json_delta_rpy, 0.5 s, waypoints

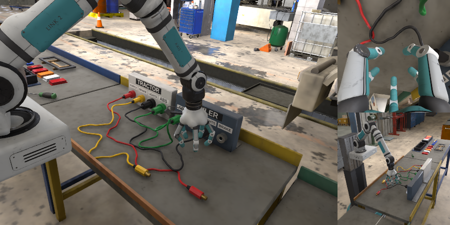R 604 -188 966, 11 -7 -99, 87 -48 13, 77, tips 0 -47 147, 44 -15 147, 27 37 147, -28 38 146, -44 -15 147. Base. Camera -80 -625 1493, 68 57 -46, 67 -74 7

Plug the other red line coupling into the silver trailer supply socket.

{"arm": {"position": {"x": -93.2, "y": -61.4, "z": -18.0}, "rotation": {"roll": -0.3, "pitch": 1.6, "yaw": -33.7}, "thumb": {"thumb_x": 0.0, "thumb_y": 0.2, "thumb_z": 0.1}, "index": {"index_x": 0.1, "index_y": -0.4, "index_z": -0.1}, "middle": {"middle_x": 0.3, "middle_y": 0.2, "middle_z": 0.1}, "ring": {"ring_x": 0.3, "ring_y": 0.3, "ring_z": 0.8}, "little": {"little_x": -0.3, "little_y": -0.2, "little_z": 0.1}}, "base": {"forward": -0.2, "left": 0.0, "turn_left": 0.0}}
